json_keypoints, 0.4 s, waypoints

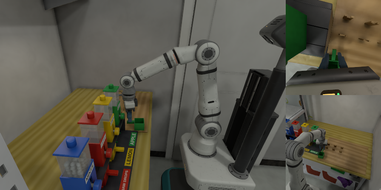R 493 11 76, -1 0 -100, 30 -96 -1, 28. Base. Camera 376 688 549, 6 -90 -43, -100 -8 2
{"arm": {"points": [494.4, 10.1, 195.8, 485.6, 33.6, 76.0, 499.9, -12.5, 75.7]}, "base": [0.0, 0.0, 0.000]}

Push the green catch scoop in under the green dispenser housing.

{"arm": {"points": [493.7, 9.7, 167.1, 487.6, 28.8, 47.1, 499.5, -9.7, 47.1]}, "base": [-0.2, 0.0, 0.000]}
